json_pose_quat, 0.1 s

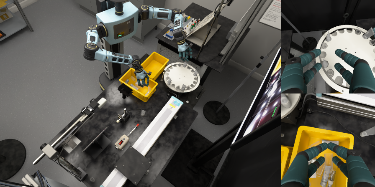R 572 -116 924, 44 13 -89, 45 -89 9, 0, tips 19 -7 130, 19 6 130, -19 17 131, -19 -15 131. L 609 270 1015, 60 14 -79, 18 -98 -4, 30, tips 19 23 131, 19 -23 131, -19 -23 131, -19 23 131. Base. Camera 1170 -691 2110, -40 35 -85, 60 80 5
{"right": {"position": [0.572, -0.116, 0.924], "rotation": [0.009, -0.942, -0.236, -0.237], "gripper": 0.000, "thumb": [0.019, -0.007, 0.130], "index": [0.019, 0.006, 0.130], "middle": [-0.019, 0.017, 0.131], "ring": [-0.019, -0.015, 0.131]}, "left": {"position": [0.609, 0.270, 1.015], "rotation": [0.047, -0.942, -0.078, -0.323], "gripper": 0.030, "thumb": [0.019, 0.023, 0.131], "index": [0.019, -0.023, 0.131], "middle": [-0.019, -0.023, 0.131], "ring": [-0.019, 0.023, 0.131]}, "base": [0.000, 0.000, 0.000]}

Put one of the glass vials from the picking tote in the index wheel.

{"right": {"position": [0.574, -0.102, 0.953], "rotation": [0.077, -0.967, -0.156, -0.188], "thumb": [0.019, -0.006, 0.130], "index": [0.019, 0.004, 0.129], "middle": [-0.019, 0.012, 0.130], "ring": [-0.019, -0.011, 0.130]}, "left": {"position": [0.588, 0.217, 1.036], "rotation": [0.029, -0.919, -0.069, -0.386], "thumb": [0.019, 0.022, 0.131], "index": [0.019, -0.024, 0.131]}}
